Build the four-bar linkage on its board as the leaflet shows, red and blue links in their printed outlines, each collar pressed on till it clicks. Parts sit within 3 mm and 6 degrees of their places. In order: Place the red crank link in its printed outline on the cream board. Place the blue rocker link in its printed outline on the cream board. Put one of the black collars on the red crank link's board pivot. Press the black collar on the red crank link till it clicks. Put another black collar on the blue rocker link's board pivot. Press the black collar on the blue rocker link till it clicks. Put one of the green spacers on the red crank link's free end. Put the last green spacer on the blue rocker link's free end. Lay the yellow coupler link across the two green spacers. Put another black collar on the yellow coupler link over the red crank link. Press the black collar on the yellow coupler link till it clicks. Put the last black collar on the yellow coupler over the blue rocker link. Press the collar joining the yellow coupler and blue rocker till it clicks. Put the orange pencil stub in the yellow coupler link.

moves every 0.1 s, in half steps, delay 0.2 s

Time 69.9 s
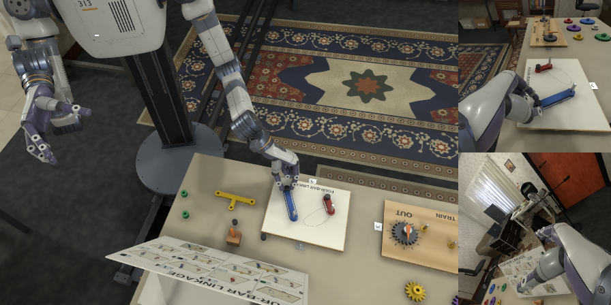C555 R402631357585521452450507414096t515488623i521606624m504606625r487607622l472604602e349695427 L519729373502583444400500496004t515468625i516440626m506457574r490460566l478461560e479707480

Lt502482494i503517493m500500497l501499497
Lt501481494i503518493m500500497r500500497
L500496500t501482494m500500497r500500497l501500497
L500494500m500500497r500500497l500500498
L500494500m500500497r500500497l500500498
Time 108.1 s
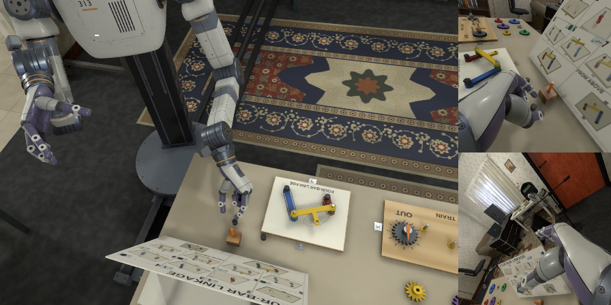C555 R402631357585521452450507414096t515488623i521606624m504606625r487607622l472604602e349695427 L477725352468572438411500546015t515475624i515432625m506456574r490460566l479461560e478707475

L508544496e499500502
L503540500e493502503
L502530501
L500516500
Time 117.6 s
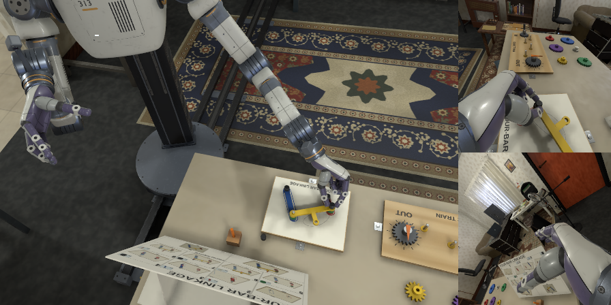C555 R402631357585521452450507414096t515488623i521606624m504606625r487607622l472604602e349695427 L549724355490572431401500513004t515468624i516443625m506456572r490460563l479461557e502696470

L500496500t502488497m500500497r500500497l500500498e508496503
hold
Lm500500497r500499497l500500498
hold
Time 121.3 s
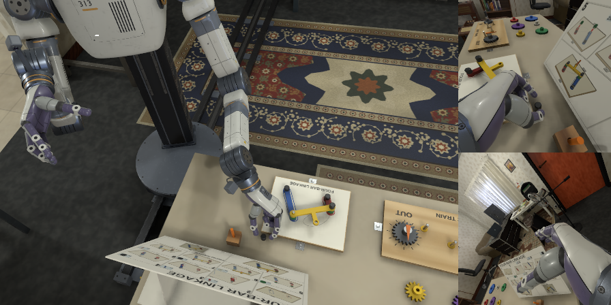C555 R402631357585521452450507414096t515488623i521606624m504606625r487607622l472604602e349695427 L500733338483583447405500530016t515475624i515431625m507456574r490460566l478461559e483700455

L500500500
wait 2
Lt500496500i500505500
hold
Lt500496500i500505500
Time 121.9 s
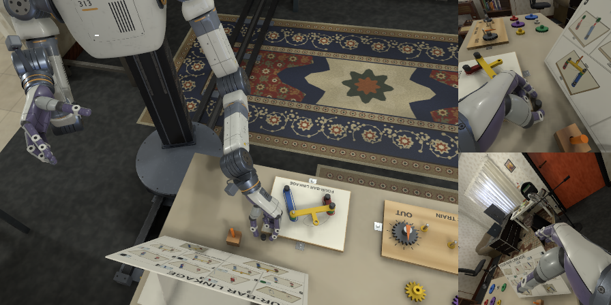C555 R402631357585521452450507414096t515488623i521606624m504606625r487607622l472604602e349695427 L500735338483583447405500530016t515475624i515431625m507456574r490460566l478461559e483701455

Lt500497500i501505500
Lt500497500i501505500
Lt499497500i500505500
Lt499497500i500505500
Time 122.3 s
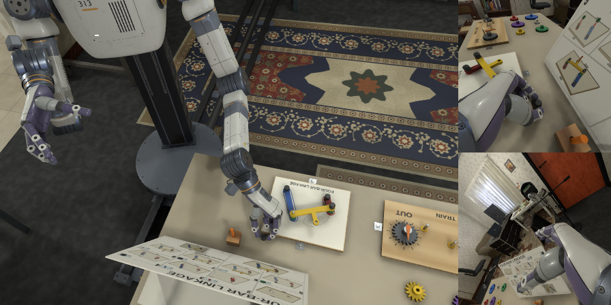C555 R402631357585521452450507414096t515488623i521606624m504606625r487607622l472604602e349695427 L500735338483583447405500530008t515470624i516438625m507456574r490460566l478461559e483701455

Lt499500500i500501500
Lt501494498i501507497m500500499r500500499l500500499
L500502500t502487496i502513495m500500497r500500497l501500497
Lt502483495i503516494
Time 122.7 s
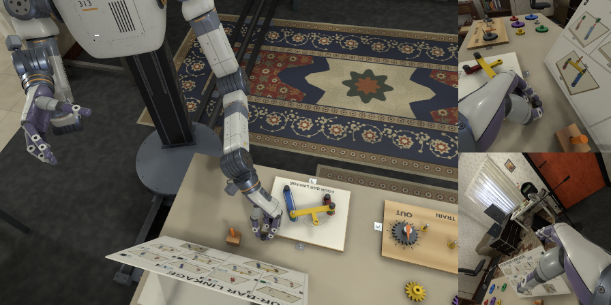C555 R402631357585521452450507414096t515488623i521606624m504606625r487607622l472604602e349695427 L500735338483583447405500530006t515469624i516441626m507456574r490460566l478461559e483701455

Lt502484495m500500497r500500497l501499497
L500492500t502483495m500500497r500500497l501499497
L500480500m500500497
L506462502m500500497r500500497l500500498e514494500
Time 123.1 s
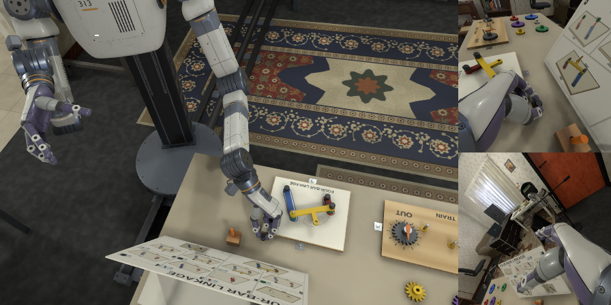C555 R402631357585521452450507414096t515488623i521606624m504606625r487607622l472604602e349695427 L500735338483583447405500530003t515468624i517442625m507456571r490460562l479461556e483701455

L513448507500498500500t502484495i502516494m500500497l500500498e519492501
L527442517500494500500m500500497r499499497l500500498e523494506
L543446529500490500500e525496513
L561456539500486500500m500500497l500499499
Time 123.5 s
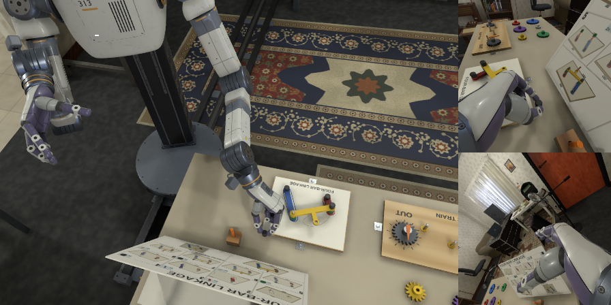C555 R402631357585521452450507414096t515488623i521606624m504606625r487607622l472604602e349695427 L502727339484583446404500529003t515467624i516442625m507456567r491460559l479460553e485700455

L570468543500484500500
L567482540500484500500m500499498r500499499l500499499
L554494534500486500500
L540504524500490500500
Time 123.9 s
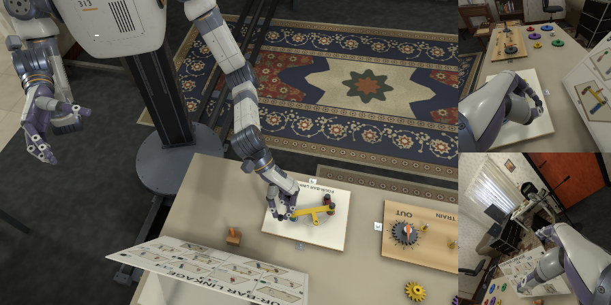C555 R402631357585521452450507414096t515488623i521606624m504606625r487607622l472604602e349695427 L514718347489583445402500520003t516467624i516442625m507456564r490459557l479459552e490699459

L524514515m500500499r500499499l500499500
L513514507500498500500
hold
hold
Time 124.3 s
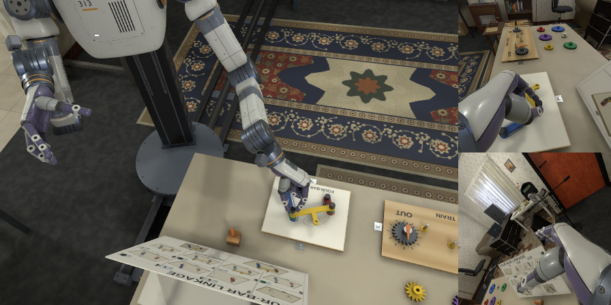C555 R402631357585521452450507414096t515488623i521606624m504606625r487607622l472604602e349695427 L522720351492583444401500514003t516467624i516442625m507455563r490458556l478458551e492699463

hold
L499502502
L500506503
L502510501
L500512500
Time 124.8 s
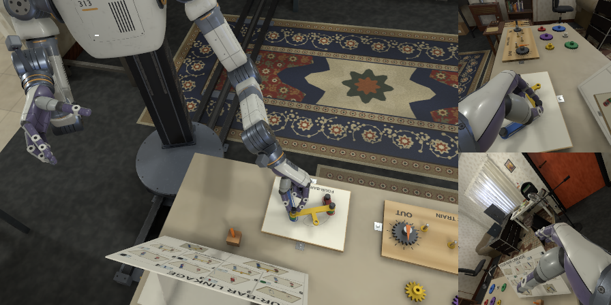C555 R402631357585521452450507414096t515488623i521606624m504606625r487607622l472604602e349695427 L522720351492583444401500514003t516467624i516442625m507455563r490458556l478458551e492699463

L500514500
L500516500
hold
hold
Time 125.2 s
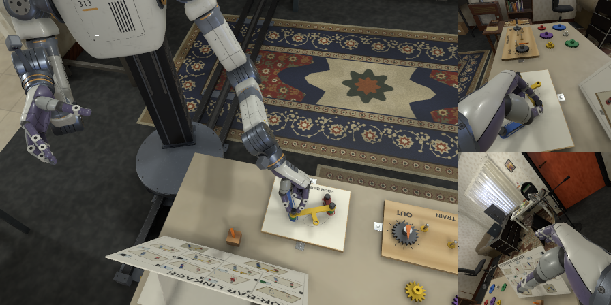C555 R402631357585521452450507414096t515488623i521606624m504606625r487607622l472604602e349695427 L522723351492583444401500514003t516467624i516442625m507455563r490458556l478458551e492700464

hold
Lt500492498i501508498
L500498500t499500500i500501500
L498492499t500502500i500498500e507496497
L498486496t500504500i499496500e509494494
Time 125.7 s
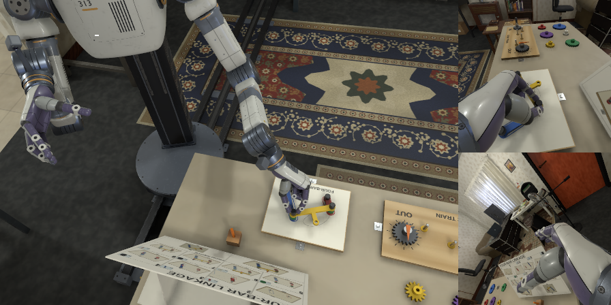C555 R402631357585521452450507414096t515488623i521606624m504606625r487607622l472604602e349695427 L522723351492583444401500514004t516468624i516442626m507455562r490458556l478458551e491700464

L495480497t500507500i499491500m500500502r500501502l500501501
L490480500t500507500i499491500m500503504r500503503l501502505
L476486503t500503500i500494500m500500505r500501506l500501503
L466496503i500498500m500500504r500501504l501501505
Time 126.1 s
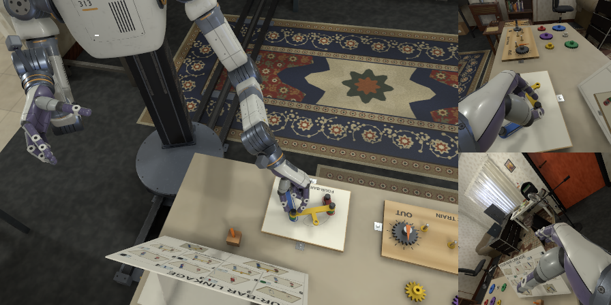C555 R402631357585521452450507414096t515488623i521606624m504606625r487607622l472604602e349695427 L521721351492583444401500514013t515473624i515435626m507455564r490458557l478459552e493699463

L473508503m499500507r500500503l500501504
L489516502r500500502
L497526500m499500505r500500502l500501502
L497538500502500501500r500500502
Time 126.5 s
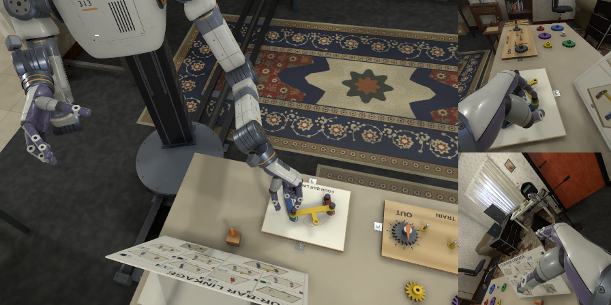C555 R402631357585521452450507414096t515488623i521606624m504606625r487607622l472604602e349695427 L516720352493583444401500514016t515475624i515431626m506457571r490460562l478460558e490700463

L497550500i499500500r500500502l501500501
L496558499r500500502
L494558501
L493554500
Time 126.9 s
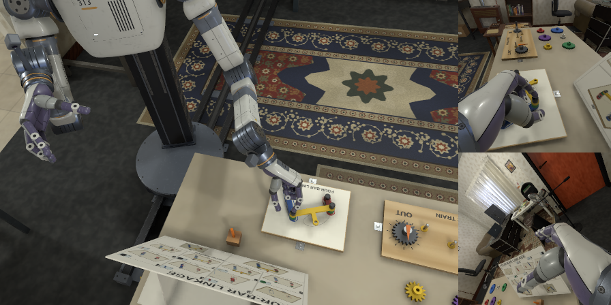C555 R401630358585521452450507414096t515488623i521606624m504606625r487607622l472604602e349695427 L517721352495581442401503513015t515475624i517433625m506457574r490460565l479461559e489701464

L496538499i497498501
L497520498
L500502497e510494493
L504490498i496499501
